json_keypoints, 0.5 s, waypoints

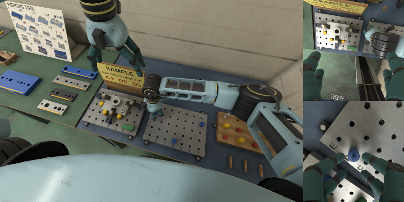R 376 40 56, -1 -3 -100, -82 -58 2, 29, tips 19 -23 131, 19 23 131, -19 21 131, -19 -22 131. L 362 144 376, 0 0 -100, 0 -100 0, 112, tips 19 66 131, 19 -66 131, -19 -66 131, -19 66 131. Base. Camera 119 11 633, 48 7 -87, 15 -99 0
{"right": {"points": [377.0, 43.6, 176.2, 396.2, 54.7, 55.7, 355.8, 26.2, 56.8], "thumb": [18.6, -22.8, 131.4], "index": [18.6, 22.8, 131.1], "middle": [-18.6, 21.3, 130.9], "ring": [-18.6, -21.5, 130.8]}, "left": {"points": [362.7, 144.0, 495.6, 362.5, 77.9, 375.8, 362.4, 209.6, 375.5], "thumb": [18.6, 66.1, 131.0], "index": [18.6, -66.1, 131.0], "middle": [-18.6, -66.1, 131.0], "ring": [-18.6, 66.1, 131.0]}, "base": [0.0, 0.0, 0.000]}

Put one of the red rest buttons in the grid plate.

{"right": {"points": [374.2, -48.9, 209.5, 393.7, -38.7, 89.0, 353.6, -66.9, 90.2], "thumb": [18.6, -22.7, 131.4], "index": [18.6, 22.5, 130.9], "middle": [-18.6, 21.8, 131.0], "ring": [-18.6, -22.2, 131.0]}, "left": {"points": [362.6, 143.6, 495.7, 362.4, 77.6, 375.8, 362.3, 209.3, 375.6]}}
